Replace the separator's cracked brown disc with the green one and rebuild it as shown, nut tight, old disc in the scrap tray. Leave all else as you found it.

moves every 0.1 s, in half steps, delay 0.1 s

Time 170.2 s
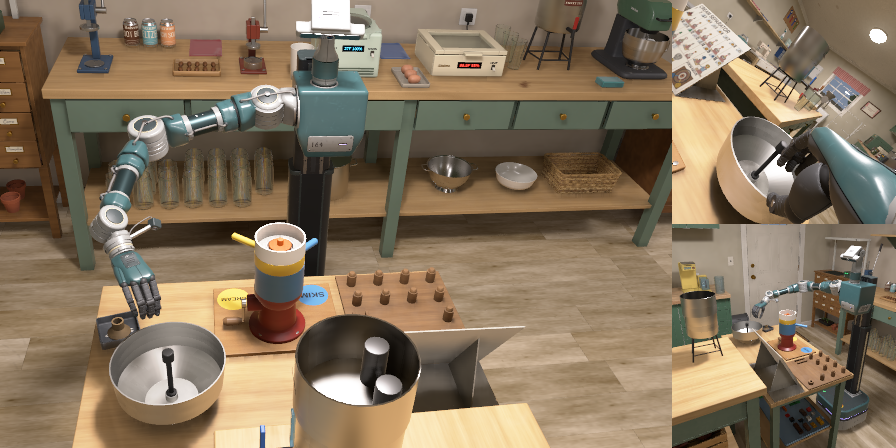C534 R412762532524592469556461427034t515519625i521568626m504569625r488569622l473573609e390708642

Rt500508499i500498500m500499500
Rt500501500i500501501m500501501
Rt500505499i500499500m500500501
R504508502t500498500i500503500m500501500
R504528500t500498500i500502500
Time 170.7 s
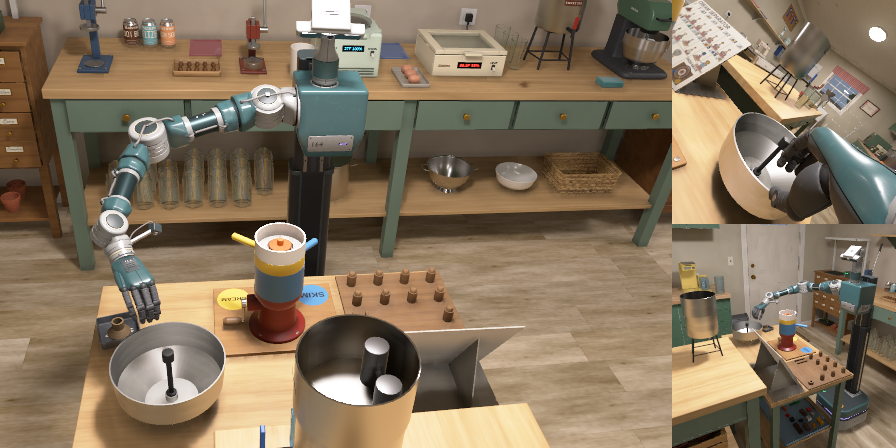C534 R412764532523592469555461426027t515526624i521567625m504569625r488569622l472572609e390709642

R504544498t500499501i500499500m500499500r500498500l500498500e515540489
R504550498t500506499i500495499m500498499
R504554500t500500501i500499500m499500500
R504550496t500508498i500497499m500498499e522544484
R504548496t500498501i500502501m500500501e523546486
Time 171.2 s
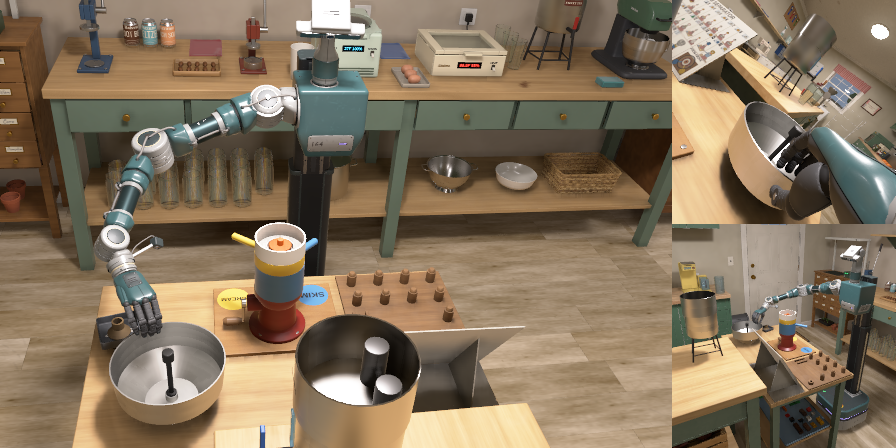C534 R413775531524592469555461426023t515529624i521565625m504567625r488568622l472570609e393716640

R504542500e521542486
R504528500t500501501i500498501m500496501r499495500l500495500e519530490
R502514502t500504500i500495500m500495500
R502504502t500505500i500494500m500494500r500495500l500495500
Rt500504500i500494500m500494500r500495500
